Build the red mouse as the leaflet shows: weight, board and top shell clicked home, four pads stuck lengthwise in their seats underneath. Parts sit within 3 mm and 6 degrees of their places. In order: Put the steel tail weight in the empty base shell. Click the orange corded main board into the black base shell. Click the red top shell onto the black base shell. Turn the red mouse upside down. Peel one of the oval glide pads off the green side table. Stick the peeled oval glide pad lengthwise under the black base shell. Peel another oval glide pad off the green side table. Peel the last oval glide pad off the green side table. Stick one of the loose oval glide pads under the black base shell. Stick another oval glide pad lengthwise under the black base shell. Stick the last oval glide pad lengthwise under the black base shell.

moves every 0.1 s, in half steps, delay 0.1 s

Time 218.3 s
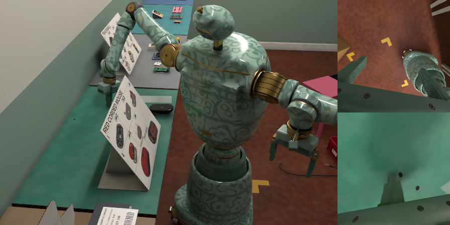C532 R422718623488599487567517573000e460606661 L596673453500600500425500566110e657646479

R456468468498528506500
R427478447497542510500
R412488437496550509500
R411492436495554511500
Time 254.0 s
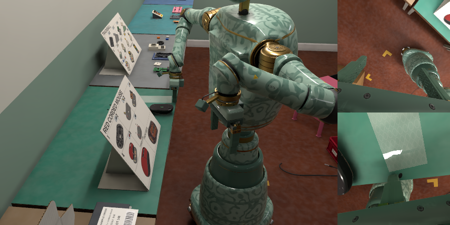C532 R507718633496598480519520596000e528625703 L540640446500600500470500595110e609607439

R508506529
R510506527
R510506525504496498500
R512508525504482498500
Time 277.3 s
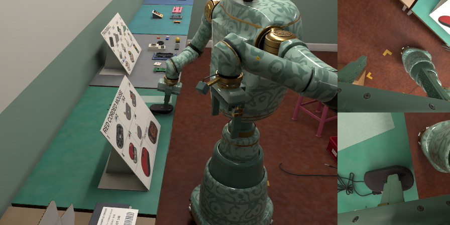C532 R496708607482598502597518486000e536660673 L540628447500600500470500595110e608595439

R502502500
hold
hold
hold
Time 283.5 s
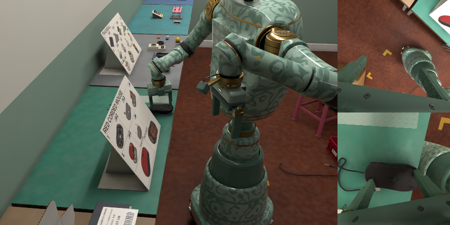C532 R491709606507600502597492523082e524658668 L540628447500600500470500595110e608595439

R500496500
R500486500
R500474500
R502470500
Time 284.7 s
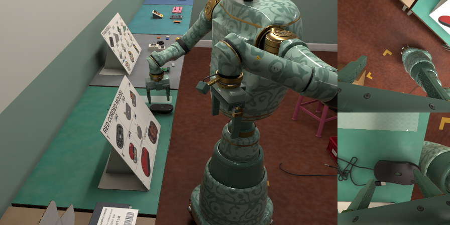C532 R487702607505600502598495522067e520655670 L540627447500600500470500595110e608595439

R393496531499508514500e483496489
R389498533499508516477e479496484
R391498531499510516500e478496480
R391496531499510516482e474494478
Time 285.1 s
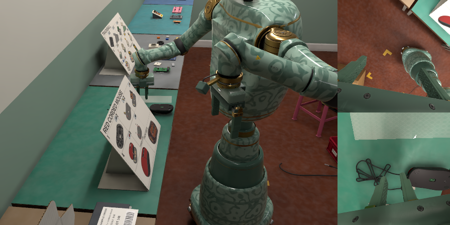C532 R465701613496600500599504516018e516654667 L540628447500600500470500595110e608595439

R389496531499508516500e470492475
R389498531499508516500
R391500531499510516500
R393506531499510516500
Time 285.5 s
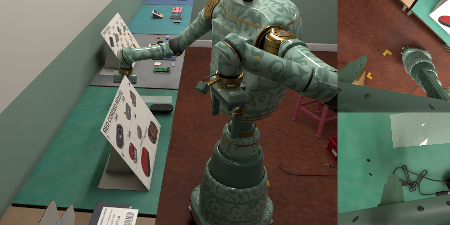C532 R441701619486599499599514509000e509652661 L540628447500600500470500595110e608595439

R401526530499508518500
R420546523501508516500
R451552516501506514500
R481546506
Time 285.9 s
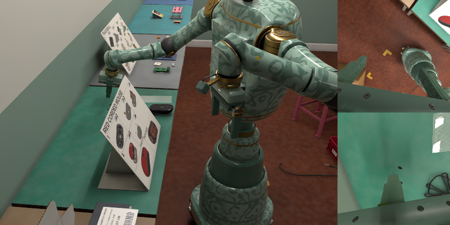C532 R420706624477597499597523502000e501648652 L540628447500600500470500595110e608595439

R498528502
hold
hold
hold
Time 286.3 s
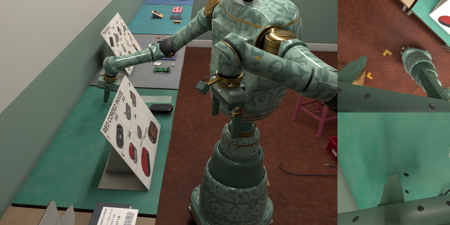C532 R417713625473596500596527501000e500649650 L540628447500600500470500595110e608595439

R500512498
R498522498
R498522496
R500516498
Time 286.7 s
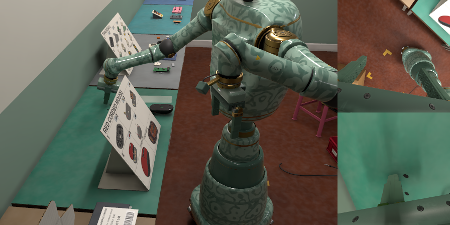C532 R417715625473596500596527501000e500649649 L540628447500600500470500595110e608595439

R500508500
hold
R500508500500502500500
hold
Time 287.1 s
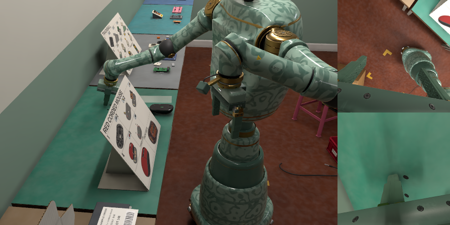C532 R417717624472596500596528501000e500649648 L540628447500600500470500595110e608595439

hold
R504506500
R506506500
R508506501
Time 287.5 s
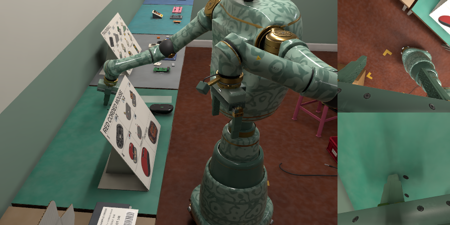C532 R417717624472596500596528500000e500649648 L540628447500600500470500595110e608595439

R512506501
R514506499
R514506499
R512506501
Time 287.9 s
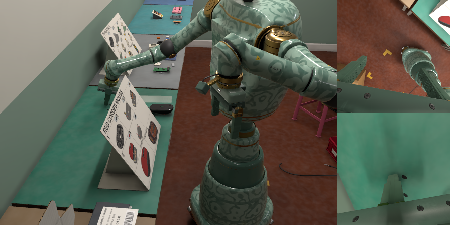C532 R418717624472596500596528500000e501650649 L540628447500600500470500595110e608595439

R512506501
R514506501
R514506501
R514506501
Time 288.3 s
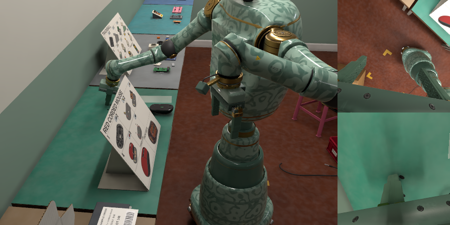C532 R419717624471596500596529500000e502651651 L540628447500600500470500595110e608595439

R514506501
R514506501
R516506501
R516506501
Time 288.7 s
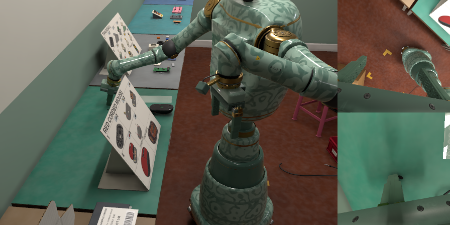C532 R421717624471596500596529500000e504651652 L540628447500600500470500595110e608595439

R518506501
R520506500
R522506500
R526506500
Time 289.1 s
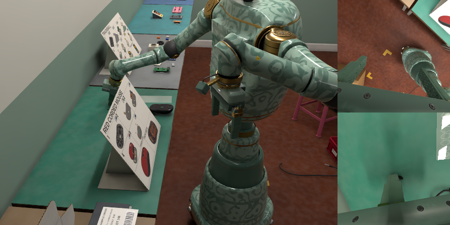C532 R423717624472596500596528500000e506653654 L540628447500600500470500595110e608595439

R530506501
R532506501
R532506501
R530506501
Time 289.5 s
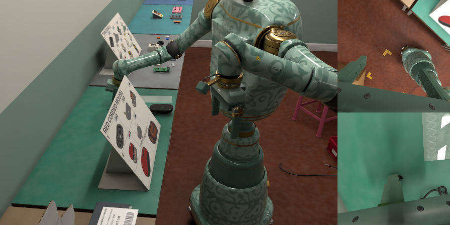C532 R428717624471596500596529500000e509654657 L540628447500600500470500595110e608595439

R526506500
R524506500
R520506502
R514506501
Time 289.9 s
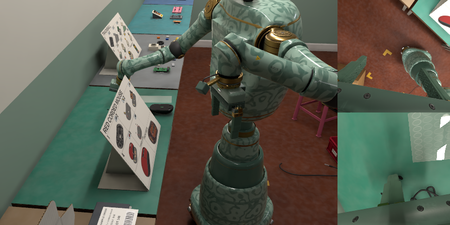C532 R433717624471596500596529500000e512655660 L540628447500600500470500595110e608595439

hold
hold
hold
R510506501501496492500
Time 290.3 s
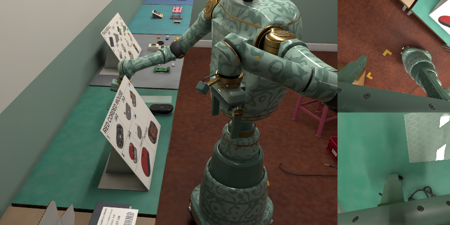C532 R433717624472596500596528499000e513655661 L540628447500600500470500595110e608595439

R514508501501494488500
R516508501501496490500
R518508501
R522508502
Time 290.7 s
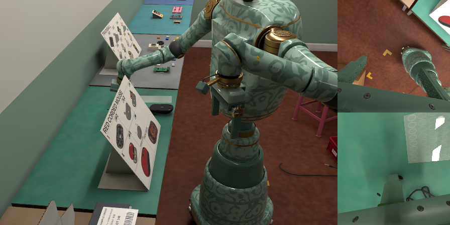C532 R434717624476597499597524502000e512655660 L540628447500600500470500595110e608595439

R524508500
R528508500500502496500
R532508501500504496500
R536508501502504496500
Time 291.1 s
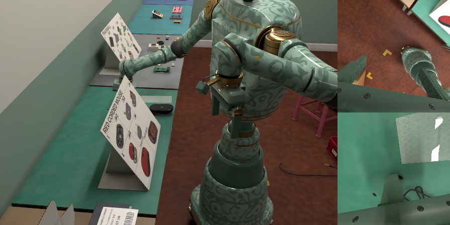C532 R438717624476597499597524501000e514656662 L540628447500600500470500595110e608595439

R538508501502504498500
R540508501500504498500
R540508501500504496500
R538508499500504496500
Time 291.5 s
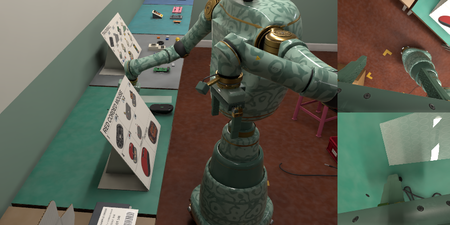C532 R444717624476597500597524498000e518657666 L540628447500600500470500595110e608595439

R538508499500504496500
R538508499500504496500
R538508499
R540508499500502496500
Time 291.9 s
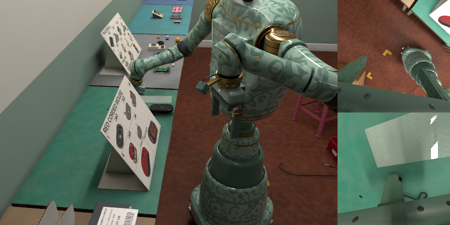C532 R451717624476597501597524494000e522657669 L540628447500600500470500595110e608595439

R540508497
R540508497
R540508497
R540508497
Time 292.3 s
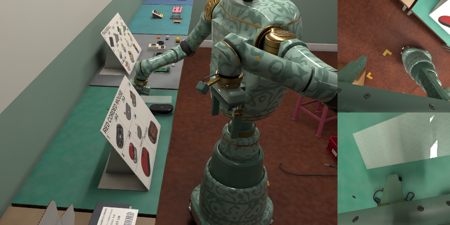C532 R457717624476597501597524493000e526658671 L540628447500600500470500595110e608595439

R538508497
R538508497
R540508497
R540508497
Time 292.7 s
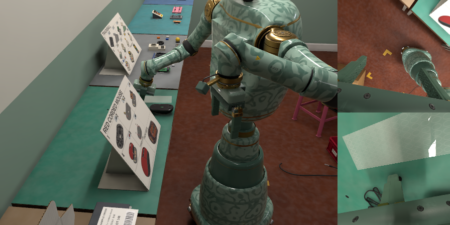C532 R464718623476597501597524493000e530658674 L540628447500600500470500595110e608595439

R540508497
R540508497
R540508499
R540508499e524504504
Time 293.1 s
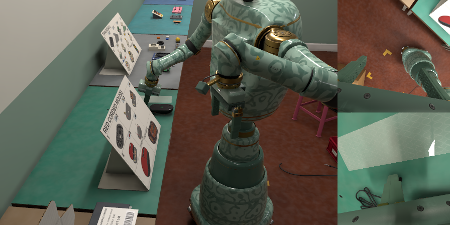C532 R470718623476597501597524493000e533657676 L540628447500600500470500595110e608595439

R538508499
R536508497
R532508499
R528508498
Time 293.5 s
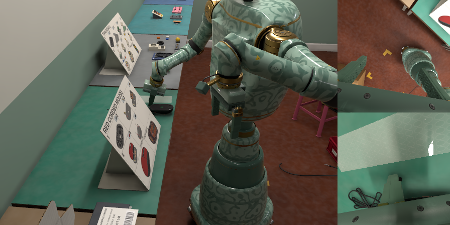C532 R476718623476597501597524492000e538658678 L540628447500600500470500595110e608595439

R524508500
R518508500
hold
hold
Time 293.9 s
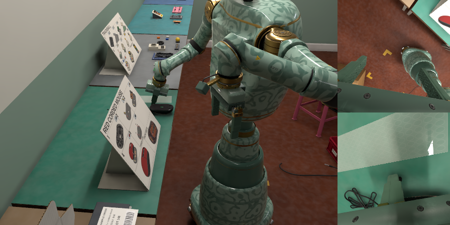C532 R479718622476597501597524492000e539657678 L540628447500600500470500595110e608595439

hold
R514508501501500492500
R518506500501502490500
R520506500501502492500
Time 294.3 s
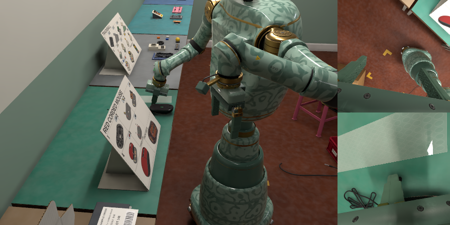C532 R480718622477597501597523492000e539658678 L540628447500600500470500595110e608595439

R518506500
R520506500
R524506500500498496500
R530506499500494498500
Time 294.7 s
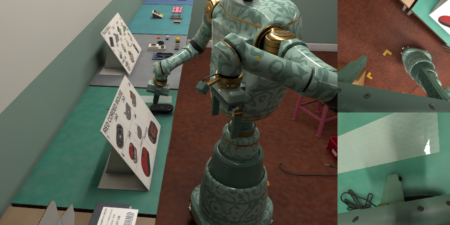C532 R482718622480598502597520491000e539658678 L540628447500600500470500595110e608595439

R532506497500490498500
R532506497500484496500
R532508497500480496500
R534508499500478498500
